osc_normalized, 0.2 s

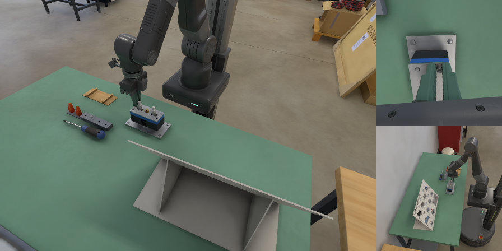R 378 -107 91, 0 0 -100, -99 -10 0, 8. Base. Camera 852 330 612, -64 -28 -71, -46 88 7

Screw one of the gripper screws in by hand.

[0.000, 0.000, 0.000, -0.001, 0.000, -0.665, 1.00, 0.000, 0.000, 0.000]
